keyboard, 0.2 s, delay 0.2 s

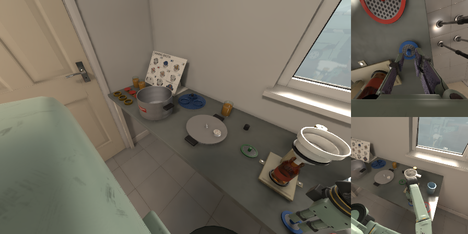R 394 484 89, 0 100 0, -87 0 -48, 26. Base. Camera 547, 0 65 76, 100 0 0

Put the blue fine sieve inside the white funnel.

> f14
